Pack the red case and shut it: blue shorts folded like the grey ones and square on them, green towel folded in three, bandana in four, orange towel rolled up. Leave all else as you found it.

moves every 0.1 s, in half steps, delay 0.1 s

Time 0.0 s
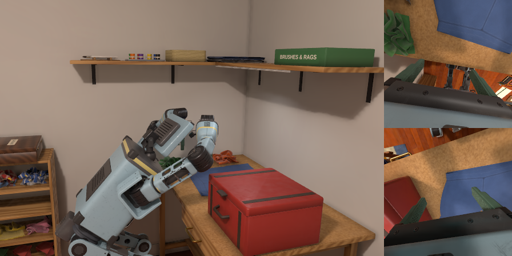C512 R520641685500600500471500596110e510617615 L480642757500600500528500404110e437624808

hold
R500496500 L500496500
R498486500e507504505 L498488500e494486499
R498476500e512502510 L498476500e492472499
R498466500e509490510 L498464500500500498500e492462497
R498458500e499474506 L498458498e493458495
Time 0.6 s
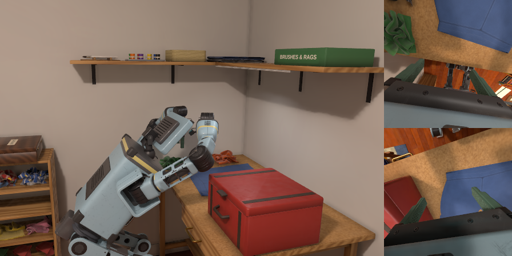C512 R520635685500600501471500596110e511616617 L480636756501600501528500404110e436618807

R498450500500500498500e491462505 L498450500e495456493
R500450500e487454504 L500450500e497456493
R500456500e489456502 L500456500e495458495
R500460500e492460501 L500460500e495458495
R500460500e492460501 L500462500e495458495
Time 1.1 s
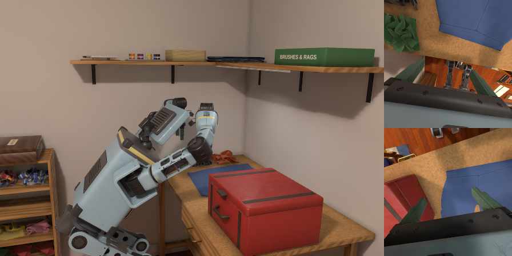C512 R519622685501600501471500596110e509604618 L479623756501600501528500404110e434606805

R500460500e491458503 L500460500e495458495
R502460500e491458503 L502458500e495458495
R502460500e491458503 L502460500e497460495
R500462500e492460501 L500462500e494460497
R500462500e492460501 L500462500e494460497
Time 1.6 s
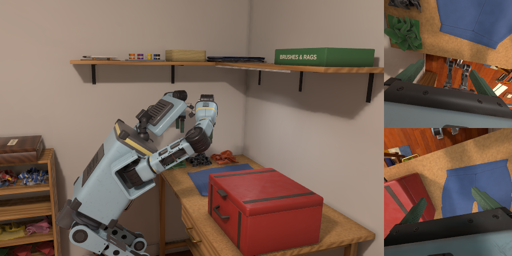C512 R519611685501600501471500596110e506592618 L480612756501600501528500404110e433595804

R500460500e493460503 L500460500e497460495
R500456500e491458503 L502456500e497458495
R500460500e492460501 L502460500e497460495
R500466500e494464501 L500466500e496464497
R502464500e493462503 L500464500e496462497
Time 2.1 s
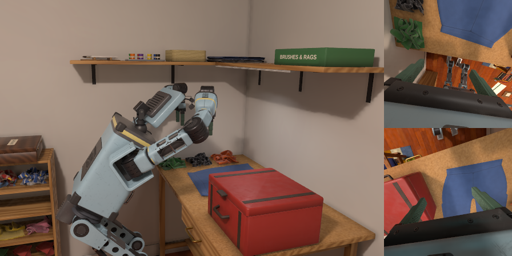C512 R519600685501600501471500596110e504582618 L480601756501600501528500404110e432584803

R502462500e493460503 L500460500e496460497
R500462500e495462503 L500462500e496460497
R500468500500500502500e496466501 L502470500e496462499
R502478500e498472500 L502478500e496470499
Re500486500 L502490500500500502500e498484500
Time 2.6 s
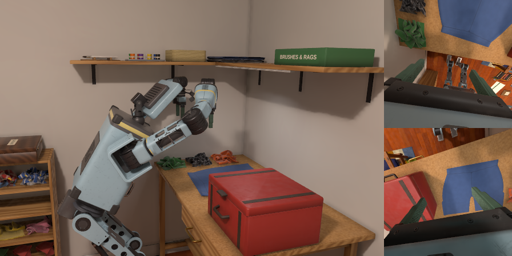C512 R520591685500600500471500596110e503572619 L480592756501600501528500404110e431574802

hold
hold
R500496500
hold
hold
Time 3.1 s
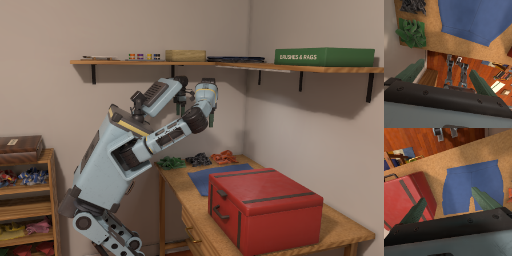C512 R520591685500600500471500596110e503572619 L480592756500600500528500404110e431573802

R498504465e491486456
R494512428e482478414
R491514411e484492404
R492514414e490510415
R494512416
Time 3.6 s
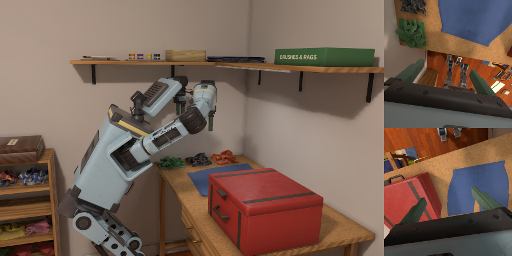C512 R519594668501600501471499596110e500570600 L480592756500600500528500404110e431573802

R494512416
R492514415 L500500500
R492514415
R492514415498502502500e476524429
R492514415e471524430
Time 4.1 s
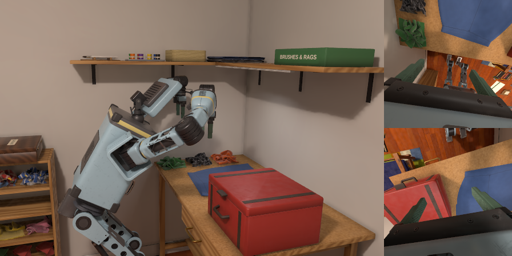C512 R517598645500600500472500596110e496577579 L480592756500600500528500404110e431573802

R492512417e469524434
R490514417500500500500e462524435
R481524422e456526434
R472534426e454532435
R467536430e452538437
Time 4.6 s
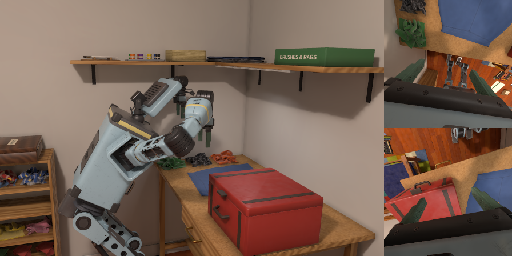C512 R512604622500600500472500596110e485585560 L480592756500600500528500404110e431573802

R467536430e445536440
R467536430e441536443
R469534434e441534451
R480520460e462520471
R494506489
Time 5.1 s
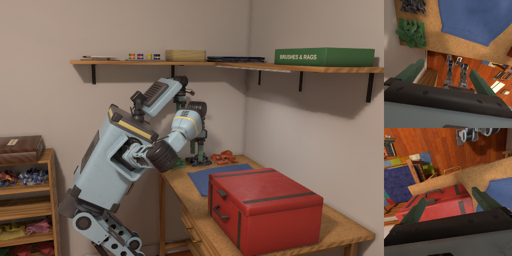C512 R504613605500600500472500596110e470594546 L480592756500600500528500404110e431573802

hold
hold
hold
hold
R500498498
R500498498
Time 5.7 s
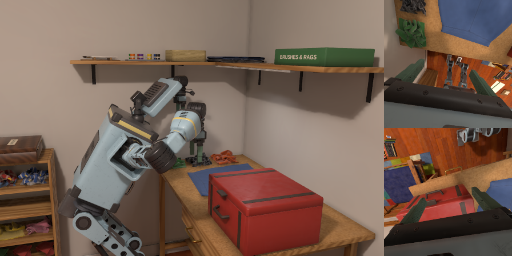C512 R504613605500600500472500596110e470594546 L480592756500600500528500404110e431573802

hold
hold
R510514490504500487500 L493518503500516500500
R520528479509500473495 L487538506500530500500
R520534475509498469500 L485544508500534500500
R522532475509498469493 L485542508500536500500
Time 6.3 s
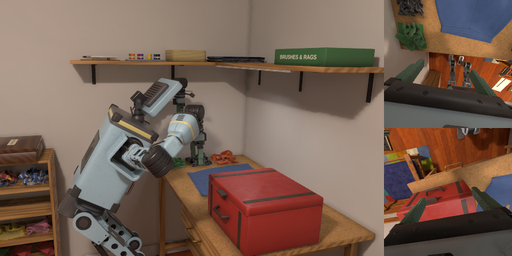C512 R507617602513599504472500596105e464602541 L478597757500600501514501401110e429578806

R522532475509498469500 L486544508500536500500
R522532475509500469497e441556476 L486544508500536500500e494518509
R522532475511500469500e431550478 L485544506500534500500e485526518
R523532473511498469500e424546483 L485544506498534500500
R522528475510498467500e419546486 L485542508498534500500
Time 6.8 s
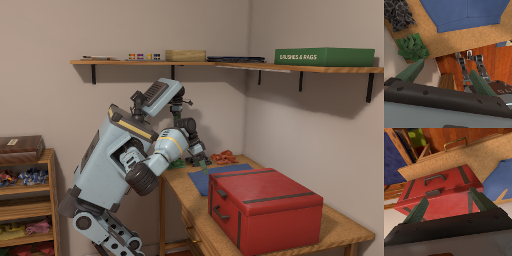C512 R513626595541590514470499595100e447617535 L474610759500600501480501402110e426586811

R522528475510500467495e414536492 L486542508500536500500
R520530475509500469500e417536498 L486544508500536500500
R518528475509498469500e422544505 L486544508500534500500
R520528475509498469500 L485544508500534500500
R520528475509500469495 L485542506500534500500
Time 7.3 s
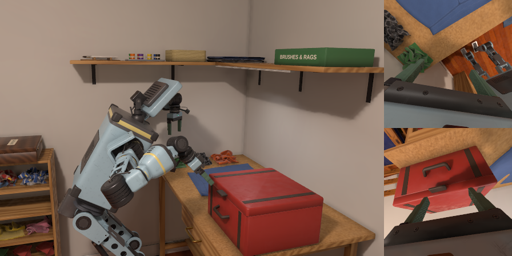C512 R519634589566572522468500595095e425628535 L471622761500600500448500414110e421593815

R520528475512500467500e428532518 L487542506500534500500
R518528475512498467500e428520518 L486544508500534500500
R518528475509498469500e436510516 L485544508500536500500
R516526476509500471500e451504514 L487540506500532500500
R511516486505500481500 L491524503500520500500
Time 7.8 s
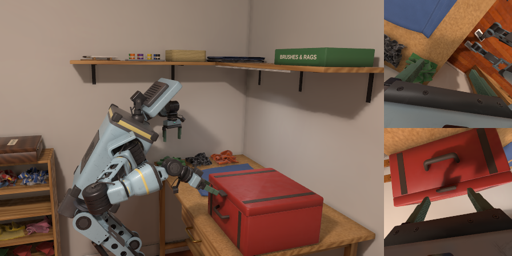C512 R525641582583547529467500594090e408633539 L467634763501600500423500436110e416600818

R503506494501500494497
hold
hold
hold
hold
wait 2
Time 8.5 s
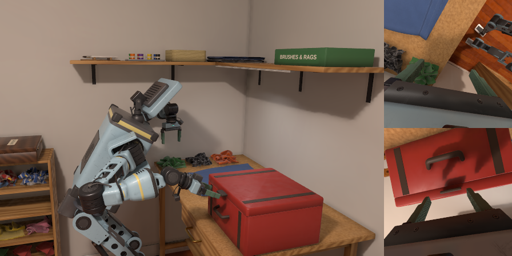C512 R525643581586542530467500594087e407633540 L466636763500600500419500441110e416601818

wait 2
R515504507500500500496e516484491
R529510511500500500491e533474485
R532512514e535470484
R532512514500500500495e539474486
R530512513e540476489
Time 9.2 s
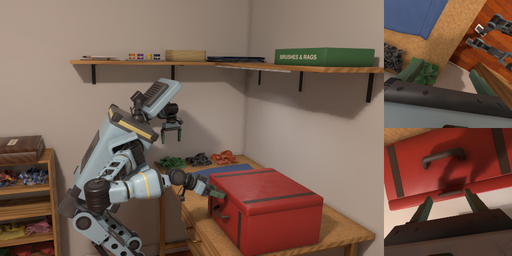C512 R532645583585543530467500594073e415627536 L466636763500600500419500441110e416601818

R528510513e536478490
R517506507e523490496
R506502501e508498499
Re502498498
hold
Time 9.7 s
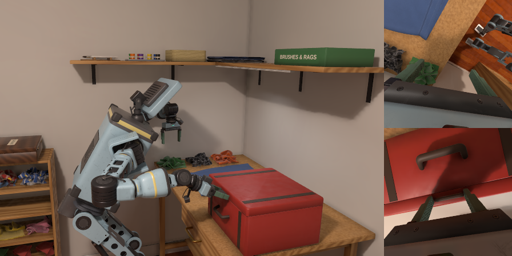C512 R536646585585543530467500594073e419624535 L466636763500600500419500441110e416601818

hold
R502498500500502498497
hold
R504500501500500500497
R504500501500500500497
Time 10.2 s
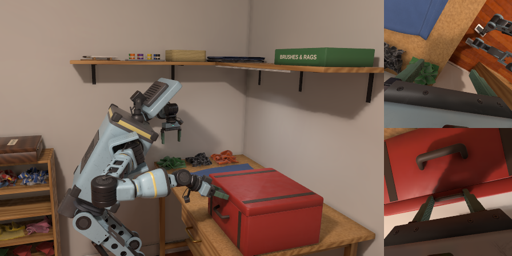C512 R535646585585542530467500594069e419624535 L466636763500600500419500441110e416601818

R504498501500500500497
R504498501500500500497
R504498499500502500497
R504498499500502498497
R505500497500500498497
